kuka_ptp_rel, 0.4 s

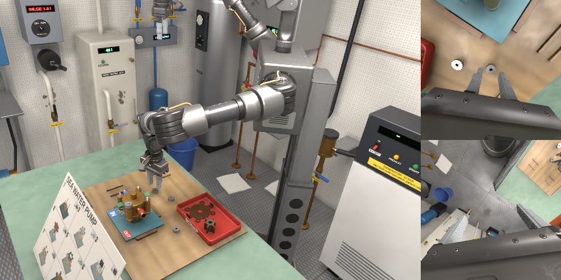R joints 142 7 -142 64 -84 63 125, 573 -241 543, 0 0 -100, 0 100 0, 110. L joints 83 33 -109 97 -68 -9 34, 501 250 60, 0 0 -100, 87 -50 0, 34. Torso joints 884. Base. Camera 235 1295 909, 4 -86 -51, -99 -9 7

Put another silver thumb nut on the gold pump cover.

R: PTP_REL {A1 0.02, A2 0.01, A3 0.07, A4 0.06, A5 -0.01, A6 -0.04, A7 0.06}
L: PTP_REL {A1 -2.56, A2 -0.74, A3 -0.59, A4 -2.76, A5 2.13, A6 -1.26, A7 -2.31}
